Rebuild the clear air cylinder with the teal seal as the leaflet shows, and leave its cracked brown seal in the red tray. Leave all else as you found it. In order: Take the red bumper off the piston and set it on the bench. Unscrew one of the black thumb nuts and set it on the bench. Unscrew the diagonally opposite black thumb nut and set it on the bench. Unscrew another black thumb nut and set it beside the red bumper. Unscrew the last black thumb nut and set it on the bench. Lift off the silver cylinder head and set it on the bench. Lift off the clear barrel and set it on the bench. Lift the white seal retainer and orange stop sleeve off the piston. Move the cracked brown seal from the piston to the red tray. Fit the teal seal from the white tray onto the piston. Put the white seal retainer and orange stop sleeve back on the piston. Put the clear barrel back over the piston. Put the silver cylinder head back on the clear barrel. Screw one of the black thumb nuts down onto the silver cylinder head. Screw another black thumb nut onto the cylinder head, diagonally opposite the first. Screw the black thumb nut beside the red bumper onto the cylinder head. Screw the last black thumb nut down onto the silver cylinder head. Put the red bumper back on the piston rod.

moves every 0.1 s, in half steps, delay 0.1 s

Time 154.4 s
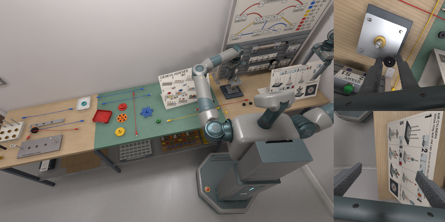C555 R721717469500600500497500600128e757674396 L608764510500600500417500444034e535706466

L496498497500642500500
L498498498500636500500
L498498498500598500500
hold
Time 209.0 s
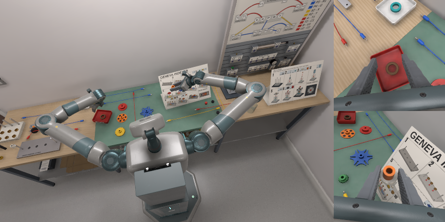C555 R487743470430564531541500591040e608695408 L330767447451584523542500591058e312694366

B505495493
B505495493
hold
hold
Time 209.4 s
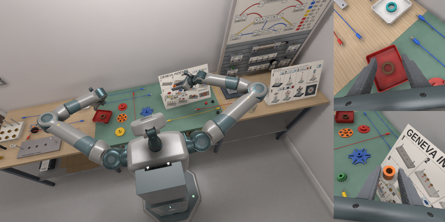C555 R490743472431564532542500591040e611694408 L334767451451584523543500590058e314694370

hold
hold
hold
hold
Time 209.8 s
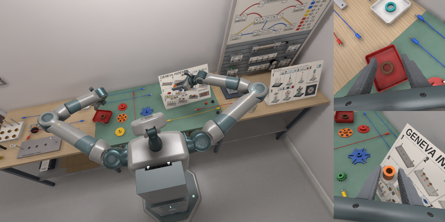C555 R490742471431564533542500591040e611695408 L334767451451584523543500590058e314694370

hold
hold
L496498499500502500500
L479502509500508500500
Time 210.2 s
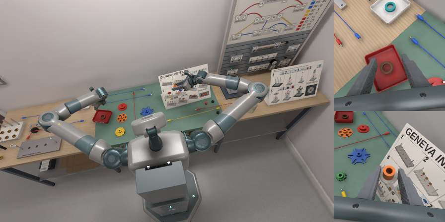C555 R490742472431564533542500591040e611695408 L334767451451584523543500590058e314694370

L459508523500518500500
L430516540500530500500
L405522555500540500500
L387526565502548501500e473534452
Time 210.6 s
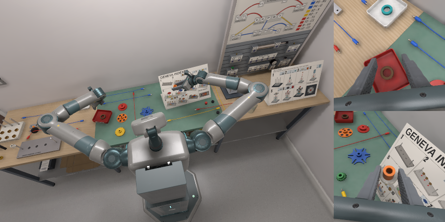C555 R490743472431564533542500591040e611695408 L328768455453584527550500586058e313696367

L376528569502552501503
L373530573502554501500
L370528574502556501500
L370528574504556500500
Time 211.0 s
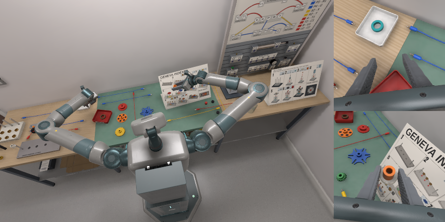C555 R490742472431564533542500591040e611695408 L309773466462585538572501569061e309701360

L371526574504556500500
L378524570504552501500
L386524567506548502500
L412528553506538502500
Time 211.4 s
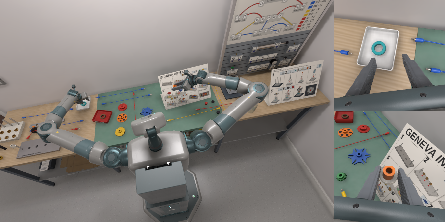C555 R490742472431564533542500591040e611695408 L289779478477585547590500544061e308707361

L441534534504526501500
L470528519
hold
hold
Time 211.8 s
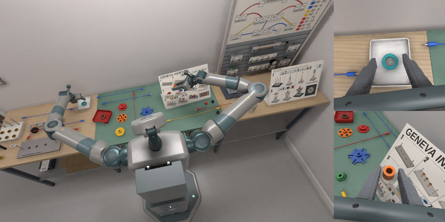C555 R490743472431564533542500591040e611695408 L276785485486584552596500527061e310714369

hold
hold
hold
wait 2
L503496497
